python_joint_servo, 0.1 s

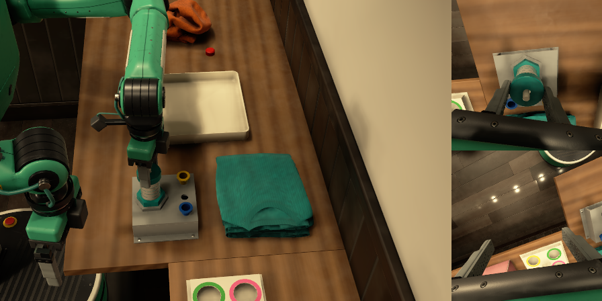R joints -6 122 17 107 123 -89 23, 464 -455 266, 0 0 -100, 0 100 0, 110. L joints 102 -4 -91 78 -79 91 -101, 535 -161 138, 0 0 -100, 6 100 0, 51. Torso joints 597. Base. Camera 758 -985 1077, -5 69 -72, 99 11 3
right.servo_j([-0.113, 2.134, 0.305, 1.865, 2.152, -1.554, 0.410])
right.gripper.move(0.110)
left.servo_j([1.773, -0.062, -1.580, 1.367, -1.371, 1.588, -1.768])
left.gripper.move(0.051)
torso.move(0.597)
base.move(0.000, 0.000, 0.000)

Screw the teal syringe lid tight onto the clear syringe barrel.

right.servo_j([-0.115, 2.135, 0.305, 1.863, 2.152, -1.554, 0.409])
left.servo_j([1.750, -0.063, -1.555, 1.365, -1.398, 1.610, -2.243])
left.gripper.move(0.045)
